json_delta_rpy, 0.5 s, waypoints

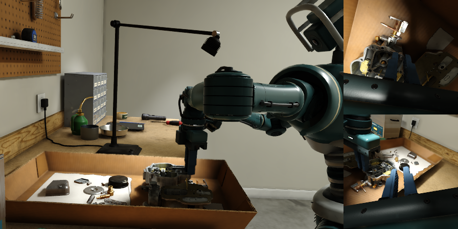R 409 223 176, 6 98 -21, 91 3 42, 12. L 291 347 78, 0 1 -100, -87 49 0, 13. Camera -231 1007 368, 67 -73 -16, -73 -68 6

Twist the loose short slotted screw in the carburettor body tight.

{"right": {"position": {"x": -0.1, "y": 0.1, "z": 0.2}}, "left": {"position": {"x": 0.2, "y": -1.0, "z": 0.0}, "rotation": {"roll": -0.3, "pitch": -0.2, "yaw": 59.1}, "grip": 0.06}}
